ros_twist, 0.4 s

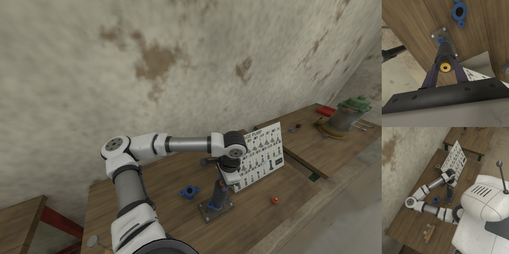R 432 -273 230, 0 0 -100, 97 -25 0, 37. Base. Camera 248 -38 730, 71 -35 -61, -44 -90 0

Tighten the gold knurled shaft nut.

twist: {linear: {x: -0.001, y: 0.000, z: 0.000}, angular: {x: 0.00, y: 0.00, z: 1.99}}
gripper: {position: 0.037}
cmd_vel: {linear: {x: 0.000, y: 0.000}, angular: {z: 0.000}}
